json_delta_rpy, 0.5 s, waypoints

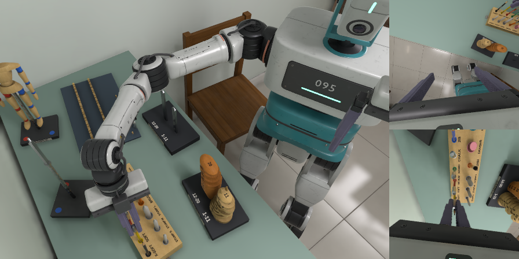R 625 -269 145, 14 23 -96, -83 55 1, 10. L 350 128 417, 0 0 -100, 0 -100 0, 128. Base. Camera 761 -12 884, -52 -31 -80, -51 86 0

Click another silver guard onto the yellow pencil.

{"right": {"position": {"x": -0.2, "y": 0.7, "z": -2.3}, "rotation": {"roll": -0.2, "pitch": 0.0, "yaw": 0.0}, "grip": 0.00}, "left": {"position": {"x": -0.4, "y": 0.2, "z": 0.5}}, "base": {"forward": -0.1, "left": 0.0, "turn_left": 0.0}}
